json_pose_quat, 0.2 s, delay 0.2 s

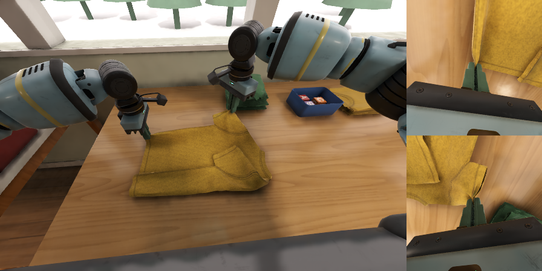R 597 -145 105, 3 -1 -100, 86 50 2, 3. L 545 166 48, 3 0 -100, -100 -1 -3, 3. Base. Head -5 50. Camera 218 -7 417, 64 -6 -77, -9 -100 0
{"right": {"position": [0.597, -0.145, 0.105], "rotation": [0.015, 0.498, 0.867, 0.006], "gripper": 0.003}, "left": {"position": [0.545, 0.166, 0.048], "rotation": [0.011, -0.709, 0.705, -0.010], "gripper": 0.003}, "base": [0.000, 0.000, 0.000], "head": [-0.089, 0.874]}

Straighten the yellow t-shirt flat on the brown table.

{"right": {"position": [0.560, -0.147, 0.128], "rotation": [0.026, 0.595, 0.803, 0.018], "gripper": 0.000}, "left": {"position": [0.531, 0.166, 0.057], "rotation": [0.024, -0.708, 0.705, -0.026], "gripper": 0.005}}
